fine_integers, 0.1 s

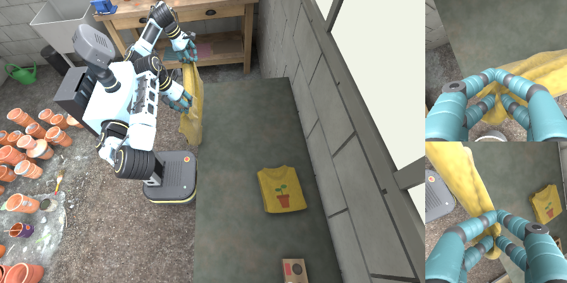R 358 -93 1180, 34 0 -94, 87 -36 32, 0, tips 18 -4 131, 19 5 133, -19 6 130, -19 -9 130. L 362 200 1178, 33 0 -95, -34 -93 -12, 0, tips 19 3 130, 19 -5 132, -19 -6 130, -19 12 130. Base. Camera 535 -618 1805, -10 50 -86, 99 0 -11
35811,-9257,117958,24060,16418,4236,0,1828,-386,13080,1857,486,13276,-1857,649,12956,-1857,-948,13046,36228,19953,117754,-29877,5617,-4994,0,1856,338,13049,1857,-536,13240,-1857,-595,12999,-1857,1154,13038,0,0,0

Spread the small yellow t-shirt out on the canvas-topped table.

33461,-8371,115664,24491,16695,3396,0,1840,2542,10973,1857,-3818,9442,-1857,-3030,9946,-1857,2994,9980,34165,20697,115251,-30152,5684,-4008,0,1856,-2380,11041,1857,3665,9502,-1857,3172,9882,-1857,-2834,10107,8,-21,-1
